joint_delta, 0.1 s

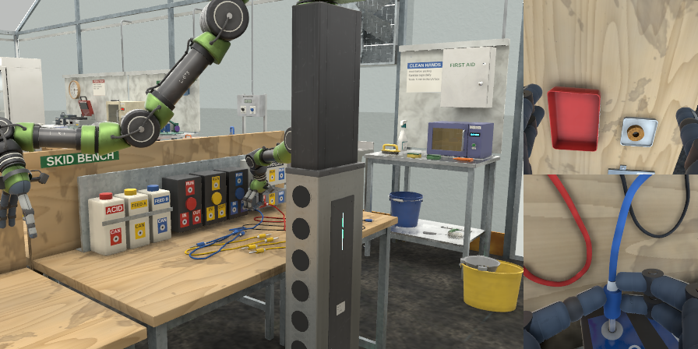R joints 18 7 72 -20 -64 -104, 502 -346 46, 10 31 -95, -11 95 29, 8, tips 0 -12 127, 12 12 130, -12 14 131. L joints 58 33 61 -36 -113 -67, 318 715 221, 0 0 -100, -100 0 0, 126, tips 0 75 145, 12 -74 147, -12 -74 147. Torso joints 830. Base. Camera -932 1218 546, 65 -74 -16, -75 -66 0

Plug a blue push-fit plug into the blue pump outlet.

R499504494500503504492t500510494i500491496m500489494 L500500501500500500500 B500500500
